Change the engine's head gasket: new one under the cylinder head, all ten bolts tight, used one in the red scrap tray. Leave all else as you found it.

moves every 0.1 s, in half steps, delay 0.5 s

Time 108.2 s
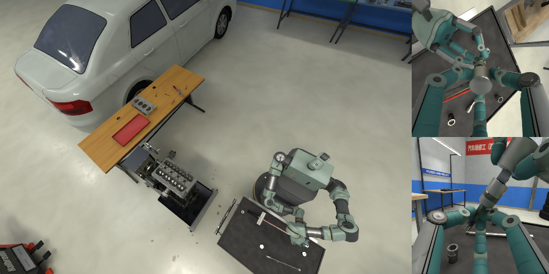C559 R638886239474475407411543513003t500484645i504504646m495504646e591880316 L630867244539587472571451449023t500522645i518489645m488491645e674795261

R498496504500502500500
R496496504498496502500
R494496503496490504500
R494496501494488505500
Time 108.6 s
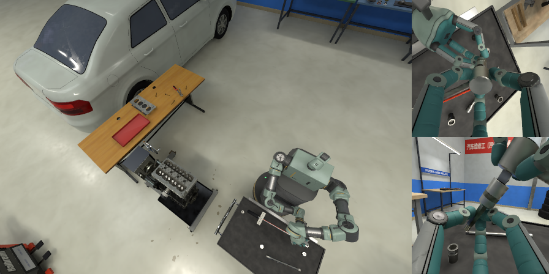C559 R638886239472476407411544515003t500484645i504504646m495504646e591879316 L630867244539587472571452449023t500522645i518489645m488491645e674795261

R496494500
R500494502
R502494504500502498500
R501494508502506498500
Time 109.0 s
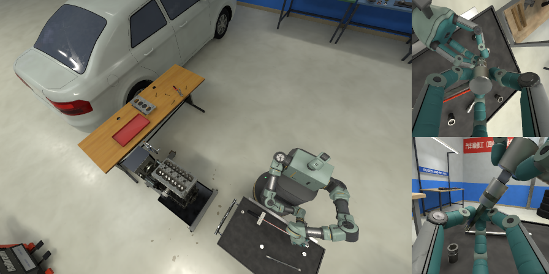C559 R638886239472476407411544515003t500484645i504504646m495504646e592880316 L630867244539587472571452449023t500522645i518489645m488491645e674795261

R499492508
R497490508
hold
hold
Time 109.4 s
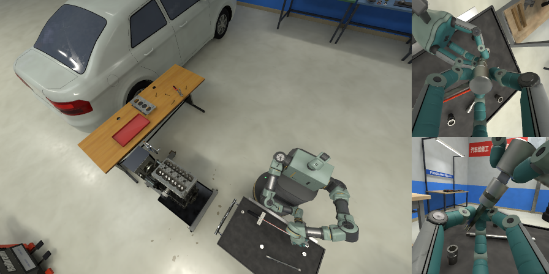C559 R638885239477474406410543510003t500484645i504504646m495504646e589877315 L630867244539587472571452449023t500523645i518489645m488491645e674796261

hold
R496492504
R495488507
R495484507
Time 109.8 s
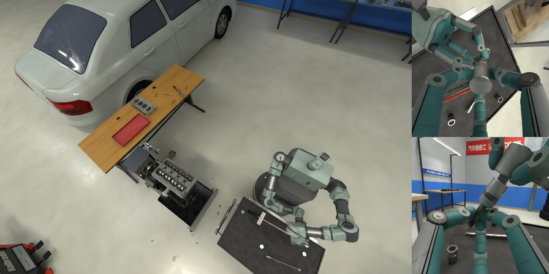C559 R638884240474475407411543513003t500484645i504504646m495504646e590878316 L630867244539588472571452449023t500523645i518489645m488491645e674796261

R495486507
R495484507
R495482509
R493480509
R493478509
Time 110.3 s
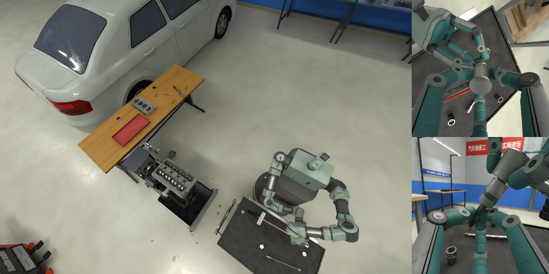C559 R637883240474475407411543513003t500484645i504504646m495504646e589878316 L630867244539587472571452449023t500523645i518489645m488491645e674795261

R491476507
R491474507
R491476507
R493476507i467478462m537479461
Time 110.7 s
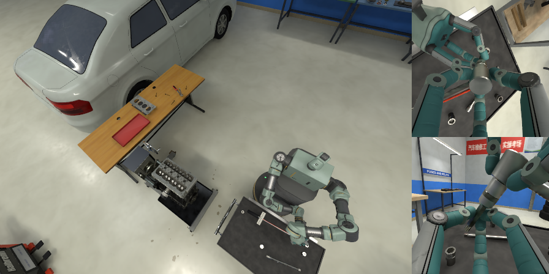C559 R637882241474476406411543513003t500484645i504504646m495504646e588877316 L629866245539587471571452449023t500522645i518489645m488491645e674795261

hold
hold
hold
R496490502
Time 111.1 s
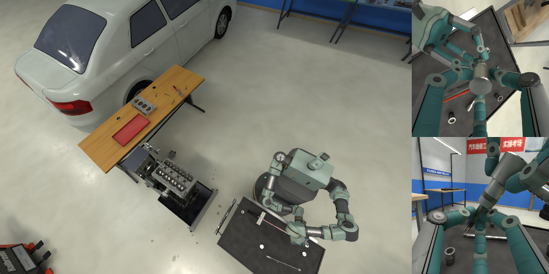C559 R636881241475476406411543513003t500484645i503504645m494503646e587876316 L629865245539587471571452449023t500522645i518489645m488491645e674795262

R500496500
R504504498
R508510495
R508510495
R508510497 Li464525467m531523472
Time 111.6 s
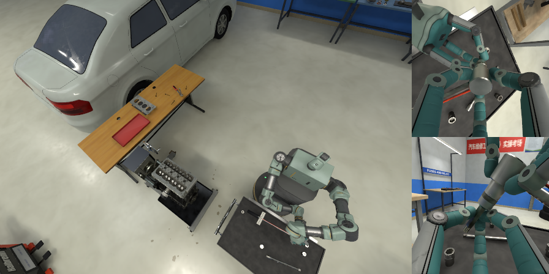C559 R636880241475476406411543513003t500484645i502504645m493503646e586876316 L629865245539587471571451449023t500522645i518489645m488491645e674794262

R508508499
R508508499
hold
Rt500530480i466478462
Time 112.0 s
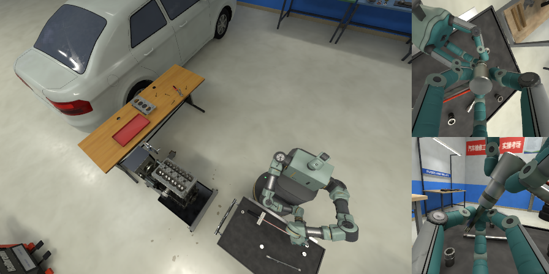C559 R636882240474475407411543513003t500484645i503504645m494504646e588878316 L629867244539587471571451449023t500523645i518489645m488492645e674795261

hold
hold
R502498504 L497492506t500483493i479514487m517513489
R500492504 Lt500499500i499500500m501500500
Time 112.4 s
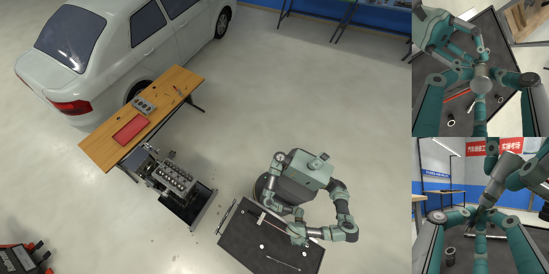C559 R637883240474474407411543513003t500484645i503504645m494504646e589878316 L630867244539587471571451449023t500523645i518489645m488492645e675796260

R498490504 Lt500501500i501499500m499499500
R498488504 Lt500502500i502499500m498499500
Lt500503499i502499499m497499499
L500498502t500503499i503499499m497499499
L504502502i502499500
L506506501t500501500i502499500m494497500
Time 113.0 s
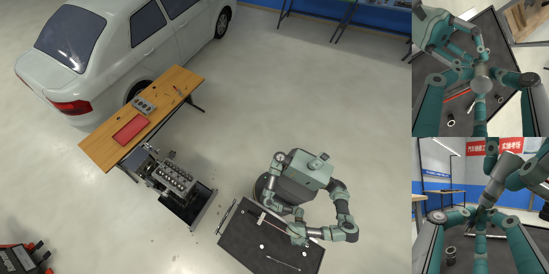C559 R637884240474475407411543513003t500484645i503504645m494504646e589878316 L630868244539587472571452449025t500524646i519489646m487492646e675796260

L508510501498502500500t500499501i502499501m492496501
L508512501t500500501i503499501
L508512501i502499501m495497501
L506510501
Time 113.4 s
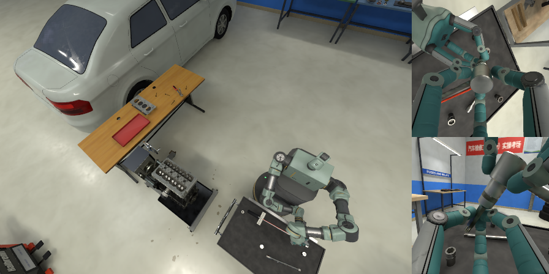C559 R637883240474475407411543513003t500484645i503504645m494504646e588878316 L629867244539588472571452449032t500528645i521488645m484490645e674795261

L504506502
Li501499500
hold
hold
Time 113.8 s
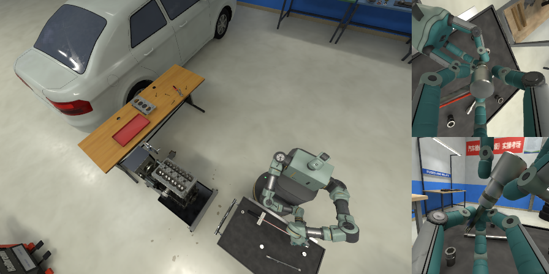C559 R637883240474475407411543513003t500484645i503504645m494504646e588878316 L631869244539587471571451449039t500529646i524486646m477487646e675796260

Lt500497500i497502500m503502500
Lt500496500i496502500
Lt500496500i496502500m503502500
Lt500496500i496502500m503502500
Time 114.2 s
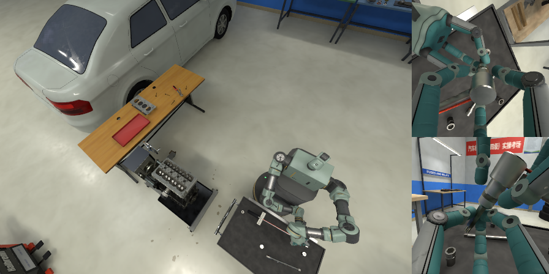C559 R637883240474475407411543513003t500484645i503504645m494504646e588878316 L631871244539587471571451449042t500529646i525486646m475485646e676797259

Lt500496500i496502500m503502500
Lt500496500i496502500m503502500
Lt500501500i496502500m503502500
Li496502500m503502500
Li496503500m504502500
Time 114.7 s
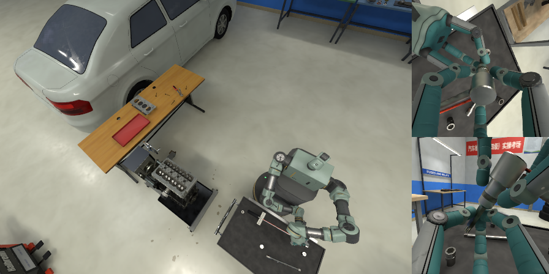C559 R637883240474475407411543513003t500484645i503504645m494504646e588878316 L631871244539587471571451449035t500525646i522487646m478487646e676797259

Li496503500
Li496503500m504502500
Li496503500m504502500
Li501500500m504502500
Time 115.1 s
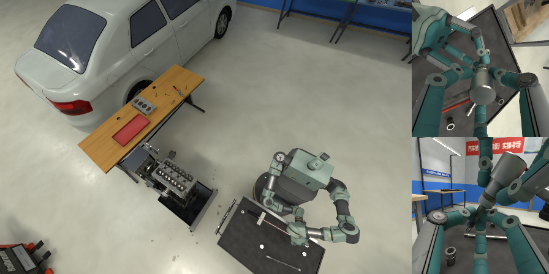C559 R637883240474475407411543513003t500484645i503504645m494504646e588878316 L631871244539587471571451449028t500523647i518489646m481489646e676797259

Li501499499m504502500
Lm504502500
Lm504503500
Lt500488495i484509491m514509491
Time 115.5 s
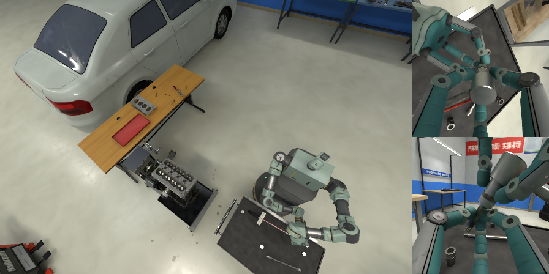C559 R637883240474475407411543513003t500484645i503504645m494504646e588878316 L631871244539587471571451449023t500525646i514492647m485491646e676797259

Lt500478489i472516481m525515480
Lt500480490i474515482m523514481
Lt500478488i472517479m525516478
Lt500478489
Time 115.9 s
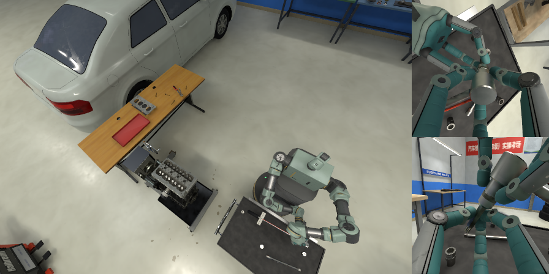C559 R637883240474475407411543513003t500484645i503504645m494504646e588878316 L631871244539587471571451449021t500525646i515491646m489493647e676797259

Li473517480m525516479
hold
hold
hold
hold
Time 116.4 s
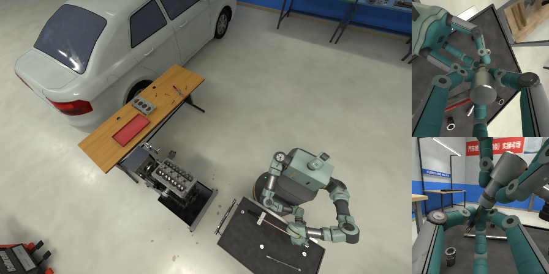C559 R637883240474475407411543513003t500484645i503504645m494504646e588878316 L631871244539587471571451449015t500522645i512492645m492494645e676797259

hold
L502494502
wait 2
Rt500517492i480487484m522487484 Lt500477488i471519477m526517477
Rt500501500i499500500m501500500 Lt500474485i468520472m529519473
Rt500499500i501501500m499501500 Lt500475486i469520473m528518474
Rt500498499i502501499m498501499 Lt500479489i473518479m524516480
Rt500497499i502501499m498500499
Rt500492500i510504499m490504499
Rt500482501i520509500m481510500
Rt500482501i522510501m479511500
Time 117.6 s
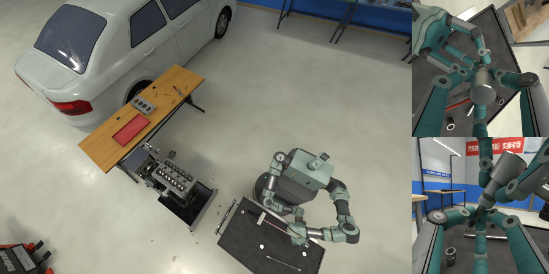C559 R637882240474475407411543513005t500483646i504505646m493505647e588878316 L632871244539587471571451449015t500522645i512492645m492494645e676797259

Rt500490501m486508501
Rt500499500
Rt500503500m498501500
hold
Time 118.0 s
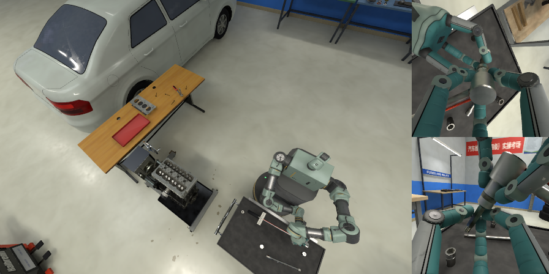C559 R637882240474475407411543513014t500479645i508507646m490507646e588878316 L632871244539587471571451449015t500522645i512492645m492494645e676797259

hold
hold
R503500514
R507504529
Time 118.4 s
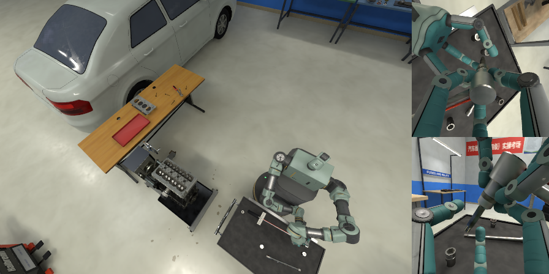C559 R637882240474475407411543513054t500463646i529517647m471517647e588878316 L632871244539587471571451449015t500522645i512492645m492494645e676797259

R513510549
R517512563e500532516
R501504568502502498500
R469484568503504494500
R438466565507508489500
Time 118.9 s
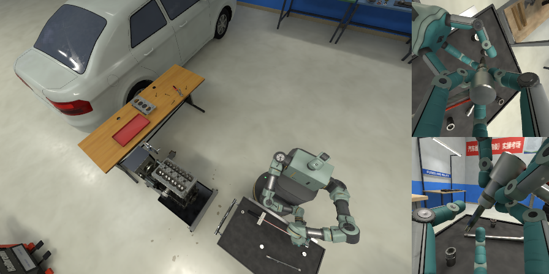C559 R637883242474475407411543513053t500465646i530517647m470517646e588879317 L632871243539587471571452449015t500522645i512492645m492494645e676797259

R424454562507508487500 Lt500477488i471520476m525518478
R422452562507508485500 Lt500479490i473519478m523517481
R422452562507508485500
R422454562507510485500 Lt500478489
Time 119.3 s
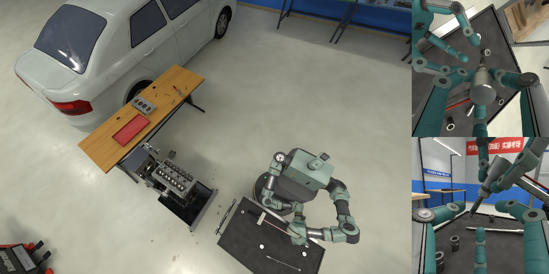C559 R638884252473476407411544514053t500465646i530517647m470517646e586884320 L632871244539587471571452448015t500522645i512492645m492494645e676797259

R419456557508510485500
R414462547510512483500e445502548
R407470534512514479500
R402480520515516474500
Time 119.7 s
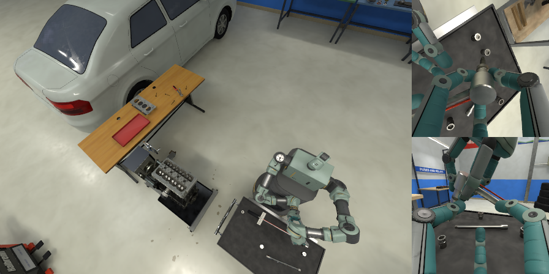C559 R626878261468482407416550519053t500465646i530517647m470517646e577886326 L631871244539587471571451449015t500522645i512492645m491494645e676797259

R397486511517518472500
R394488505519518470500
R394488503519520470500
R394488503517520468500
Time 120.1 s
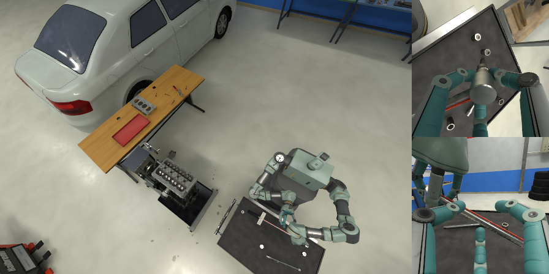C559 R609871271460493409423558529053t500465646i530517647m470517646e565888337 L632871244539587471571451449015t500522645i512492645m491494645e676797259

R394490503517520470500e460478536
R392490503519520468500
R392488503519518470500
R396488505519518468500
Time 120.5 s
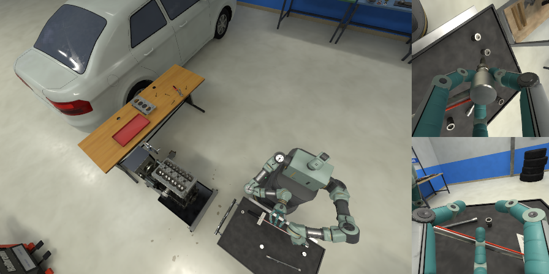C559 R593870272452508413436565541053t500465646i530517647m470517646e560888343 L631871244539587471571451449015t500522645i512492645m491494645e676797259

R404490506519518470500
R425498512519520468500
R452510517519520468500
R480520522519520468500e493476493
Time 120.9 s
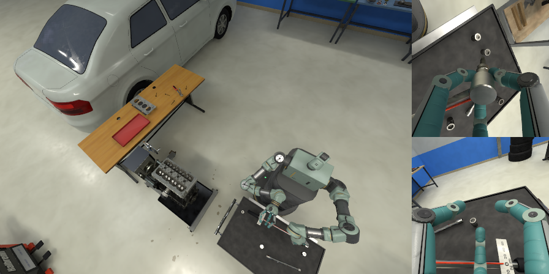C559 R573869273446527421455570555053t500465646i530517647m470517646e553886350 L631871244539587471571451449015t500522645i512492645m491494645e676797259

R501524526519518468500e483454494
R509528529521518468500e472432501
R511528531521520468500e465418508
R511530531521520468500e469416509
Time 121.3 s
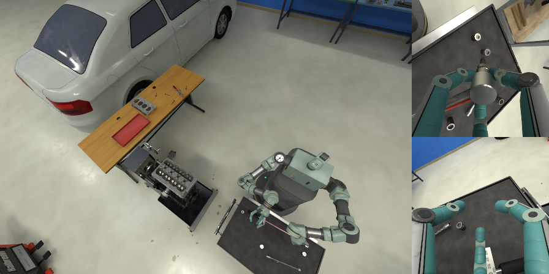C559 R557869274444546431475570567053t500465646i530517647m470517646e547880354 L631871244539587471571451449015t500522645i512493645m491494645e676797259

R513530533521520468500e475426511
R511530533521520466500e481444512
R513530531521520466500
R511530531521520466500
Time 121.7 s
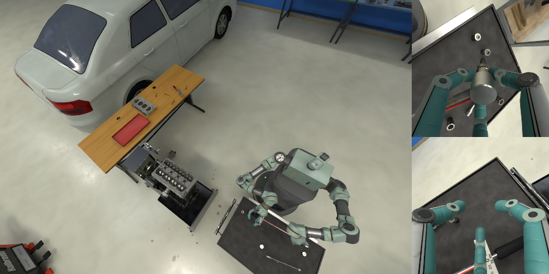C559 R556874278448564443496564576053t500465646i530517647m470517646e544873354 L631871244539587471571451449015t500522645i512493645m491494645e676797259

R511532529521518468500 Li473519477m522516481
R509530529521518468500
R509532529521518466500
R509530531519520466500
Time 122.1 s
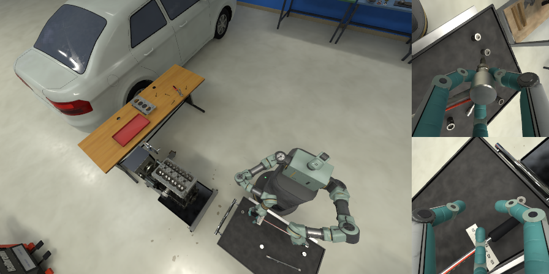C559 R558881284456579458517554583053t500465646i530517647m470517646e539859356 L631871244539587471571451449015t500522645i512493645m491494645e676797259

R509532531519520468500
R509532531519520468500
R509534529521520468500
R507526525517516472500
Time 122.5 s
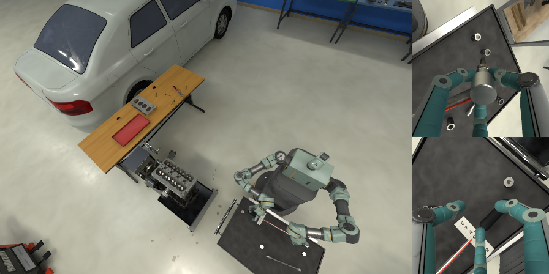C559 R560887289469591473536538585053t500465646i530517647m470517646e538855358 L631871244539587471571451449015t500522645i512493645m491495645e676797259

R506514515
hold
hold
hold
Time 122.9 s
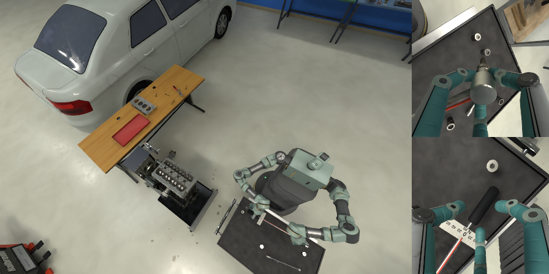C559 R562893295486598486552519583053t500465646i530517647m470517646e536855361 L631871244539587471571451449015t500522645i512493645m491495645e676797259

hold
hold
R504498500 Lt499477488m522516482
hold
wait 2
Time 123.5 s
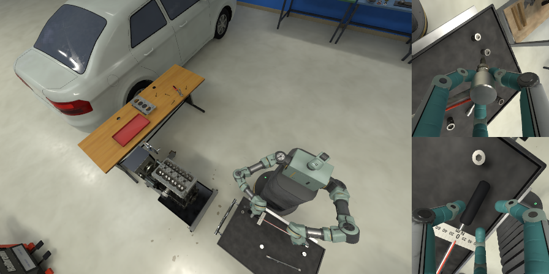C559 R563896297495600493558509581053t500465646i530517647m470517646e536856363 L631871244539587471571451449015t500522645i512493645m491495645e676797259

R502518502
R504540502
R506560499e512560501
R504560498e516564498
R502550498
R502538500
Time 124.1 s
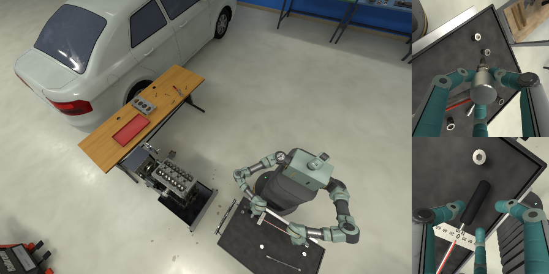C559 R563897297495600493558509581053t500465646i530517647m470517646e536856362 L631871244539587471571451449015t500522645i512493645m491495645e676797259

R502528500
R502526500
R500526500
R500526500
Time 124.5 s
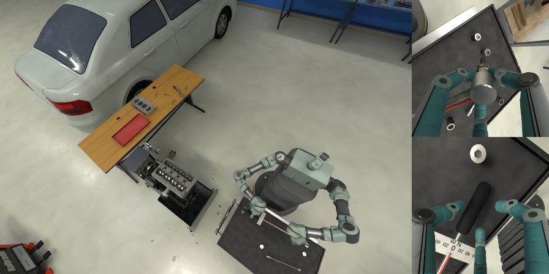C559 R563905297495600493558509581053t500465646i530517647m470517646e537864363 L631871244539587471571451449015t500522645i512493645m491495645e676797259

R500526500
R500522500
R502516500
hold
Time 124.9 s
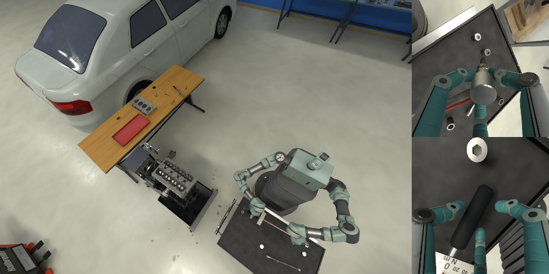C559 R563912296495600493558509581053t500465646i530517647m470517646e539870363 L631871244539587471571451449015t500522645i512493645m491495645e676797259

hold
R502500502
hold
Rt500503500i497498500m503498500
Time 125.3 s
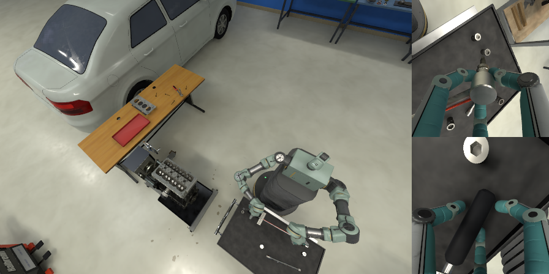C559 R563917296495600493558509581053t500465646i530517647m470517646e540874364 L631871244539587471571451449015t500522645i512493645m491495645e676797259

Rt500511500i490494500m510494500
Rt500511500
Rt500511500i490494500m510494500
Ri490494500m510494500
Rt500498500i490494500m510494500
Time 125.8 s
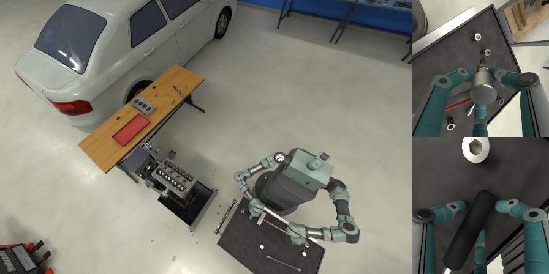C559 R563917296495600493558509581053t500465646i530517646m470517646e540874364 L631871244539587471571451449015t500522645i512493645m491495645e676797259

Ri489494500m509495500 Lt499477488m521516483
Rt500515494i485491491m513493492
Rt500529486i473484478m524486479
Rt500537478i468480467m530483468
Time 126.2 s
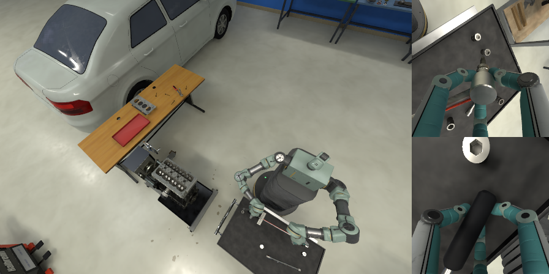C559 R563918296495600493558509581030t500476647i520512647m481511646e540874364 L631871244539587471571451449015t500522645i512493645m491495645e676797259

Rt500530481i475480473m524486475 Lt499475487i471520475m523517481
R502490502t500524485i478480477m521490481 Lt499472484i468521471m526519477
R500490500i479479478 Lt499469481i466523466m530520472
R500492498 Lt499468480i465523464m531521470
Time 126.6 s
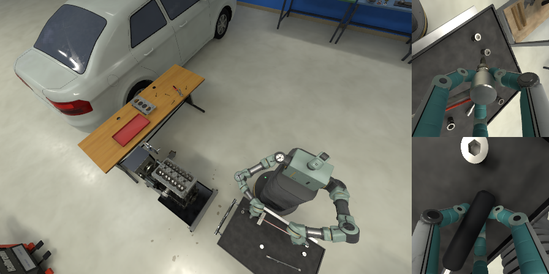C559 R563918296495600493558509581011t500478646i509508645m494503643e540874364 L631871244539587470571451449015t500522645i512493645m491495645e676797259

R500494496t500522486i480479479m520489482 Lt499468480
R500494498t500518490i484482485m515492488 Lt499469480
Rt500517491i485482487m514493490
Ri485482486m515492489
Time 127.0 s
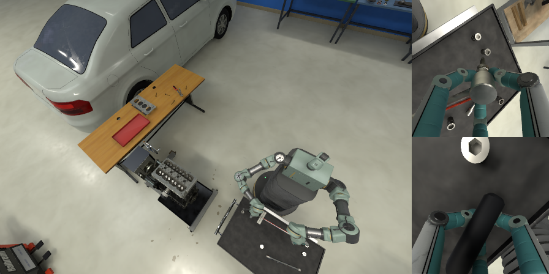C559 R563918296495600493558509581000t500489642i501510640m500499637e541875364 L631871244539587471571451448015t500522645i512493645m491495645e676797259

Rt500518489m516492488
Rt500519489i484481485m516492487
R502494500m516492487
hold
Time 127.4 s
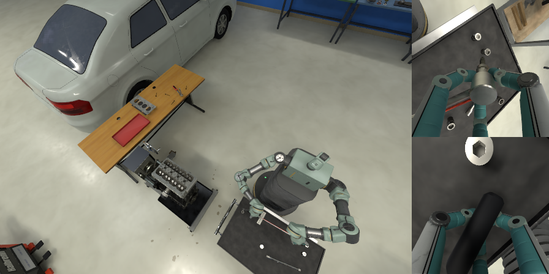C559 R562918295495600493558509581000t500489644i501510641m499499639e541875364 L631871244539587471571452448014t500521645i511492645m492494645e676797259

Rt500520488i484481484m517492486
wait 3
R502492504
R502490504
Rm517491486
hold
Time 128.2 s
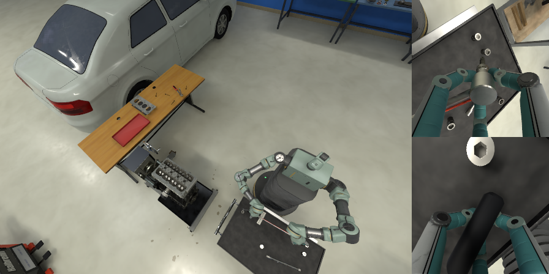C559 R562918295495600493558509581000t500489644i501510642m500499640e541875363 L631871244539587471571451448014t500521645i511492645m492494645e676797259

Rt500519489
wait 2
R498482500495500494500t500520488m517491485 L502494500500500502500
R490470501493500491500 L500494498505500506500
R480448504491500489500 L497492494509500509500t499469481i466524465
R474432505493500491500t500521487i483480482m519490483 L495490490511500513500
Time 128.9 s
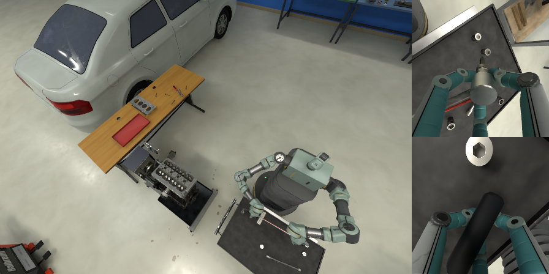C559 R562918295495600493558509581000t500489644i501510642m500499640e540874364 L631871244539587471571452448014t500521645i511492645m492494645e676797259

R468410503t500523485i480478478m522489479e482452504 L494488485514498517500
R464398500t500526482i477477474m524487475e483438494 L492486481516498520500
R464386498502500500500t500527481i475476472m525486473 L492486481519498524500
R463380496m525486474 L492484479519500524500
R467374493504500502500t500526482 L494484479519498524500
